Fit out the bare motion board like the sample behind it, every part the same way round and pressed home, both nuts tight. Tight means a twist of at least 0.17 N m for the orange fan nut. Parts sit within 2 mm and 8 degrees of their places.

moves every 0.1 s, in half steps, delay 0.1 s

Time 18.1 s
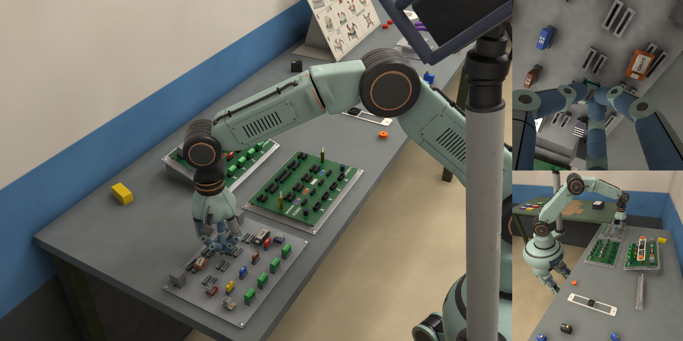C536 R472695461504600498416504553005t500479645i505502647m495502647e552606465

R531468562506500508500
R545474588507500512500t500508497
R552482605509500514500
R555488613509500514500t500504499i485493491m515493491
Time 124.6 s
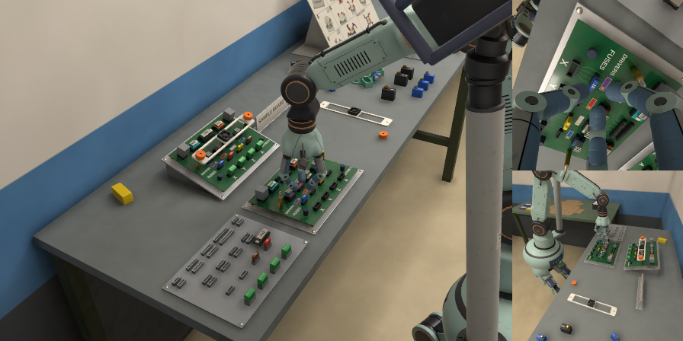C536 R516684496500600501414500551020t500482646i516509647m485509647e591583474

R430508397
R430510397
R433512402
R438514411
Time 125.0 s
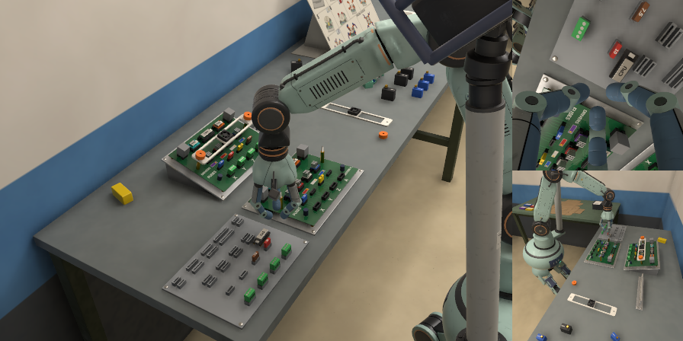C536 R500686473501600501414500551020t500482646i516509647m485509647e579587470

R454524432
R470530455
R485520479
hold
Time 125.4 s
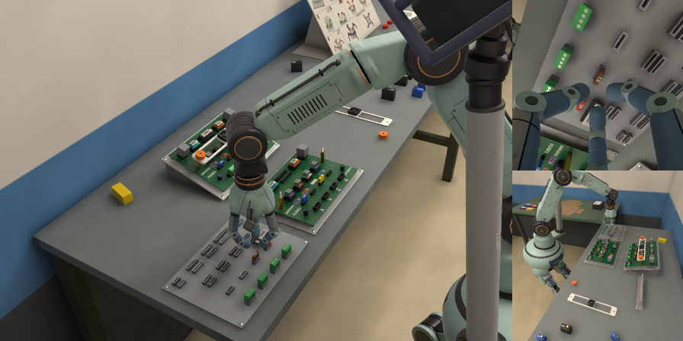C536 R490690457501600500414500552020t500482646i516509647m485509647e569592465

hold
hold
R501516502498500501500
R501532502497500503500
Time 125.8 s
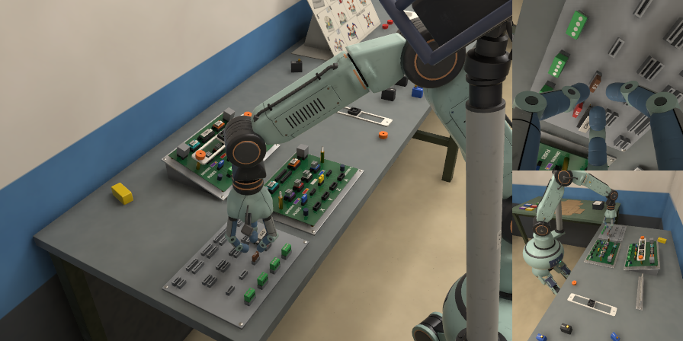C536 R489691457500600500414500551020t500482646i516509647m485509647e568592465

R501534502
R500526500
R500516500
hold
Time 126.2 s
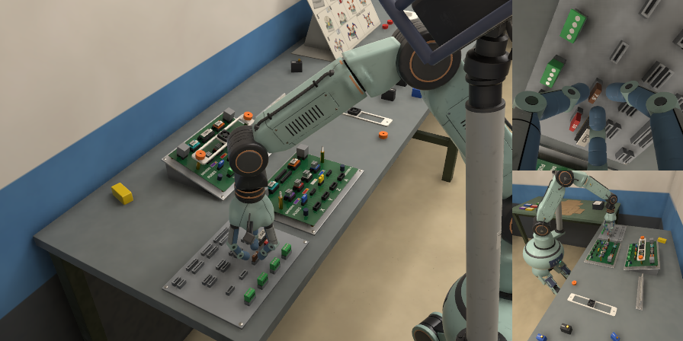C536 R489698457499600498414500551020t500482646i516509647m484509647e567594466

hold
hold
Rt500504500i496497500m504498500
hold
Rt500504500i496497500m504498500
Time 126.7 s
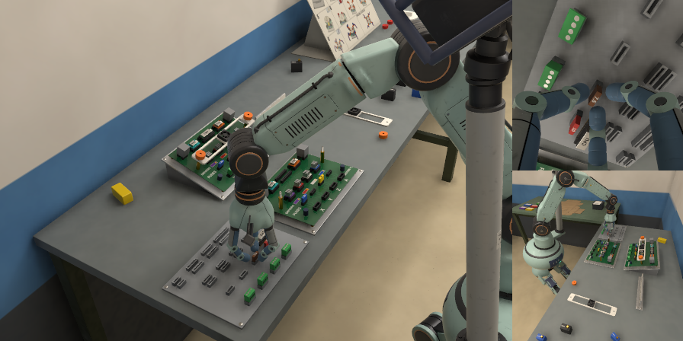C536 R489698457499600498414500551019t500483646i515509647m485509647e566594466

Rt500504500i495497500m504497500
Rt500504500i495497500m504497500
Rt500499500i495497500m502499500
Rt500513493i484490489m517490489
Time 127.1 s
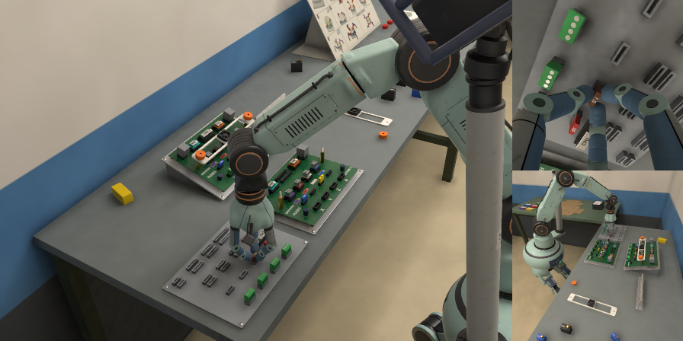C536 R489698457499600498414500551010t500487647i511506647m489507647e566594466

Rt500526482i470482472m531482472
Rt500536472i464478458m538477458
Rm535479461
R500498500t500529479i469481468m531481469
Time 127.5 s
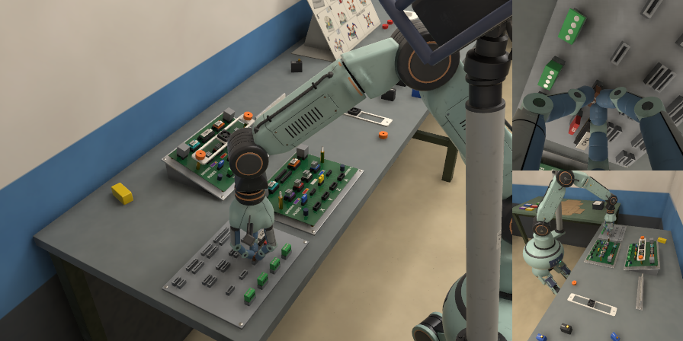C536 R489698457499600498414500551000t500489645i505504644m495505644e566594466

R500492500t500524485i474483476m526483477
R500486500
R500482500
R502486499
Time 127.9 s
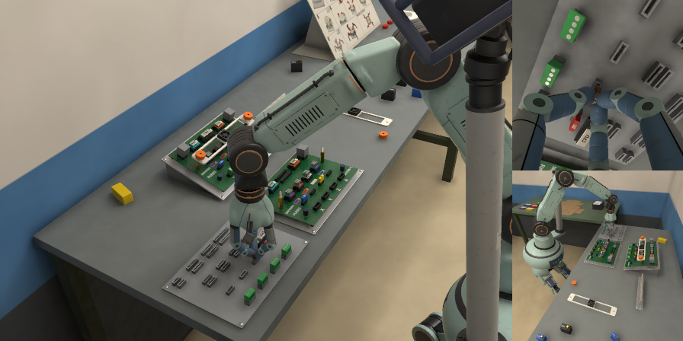C536 R489697457499600498414500551000t500489645i504504644m495505644e567593466

hold
hold
hold
R507482515
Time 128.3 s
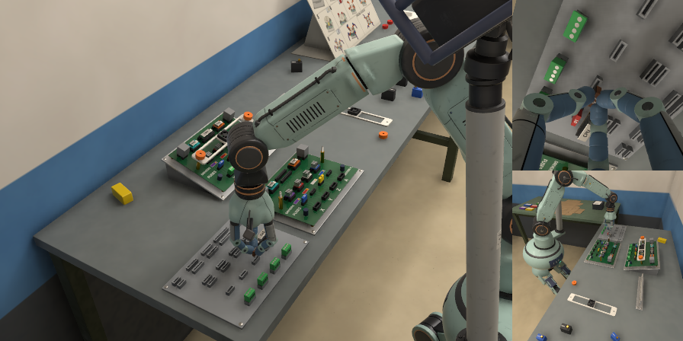C536 R490695457499600498414500551000t500489645i504504644m495505644e568593466

R519464531
R536462556
R550468578502502499500
R560476596
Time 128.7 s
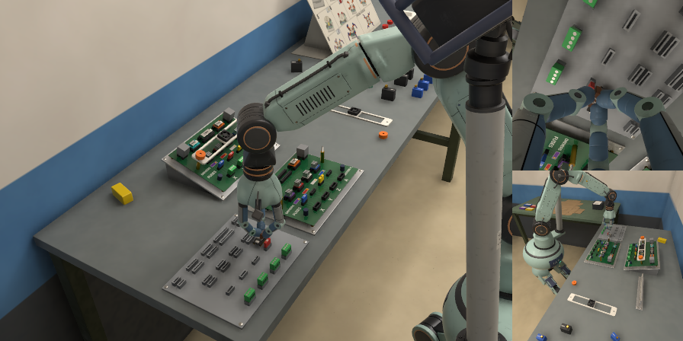C536 R495688466499600498414500552000t500489645i504504644m495505644e574590468

R565482602503502497500t500528481i471481471m529481471
R567488605t500531478i468480465m532480466
R567492605503502497500t500533474i466478460m535478461
R567498608503504497500
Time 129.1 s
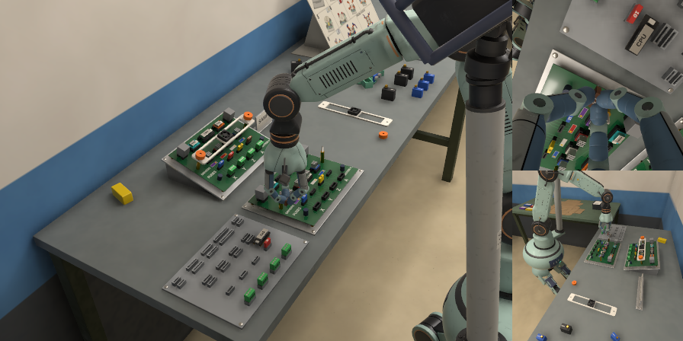C536 R510685488500600499415500553000t500489645i504505644m495505644e586585473

R568502610t500533475
R567506608503502497500
R566510607503502497500
R561518598503502497500
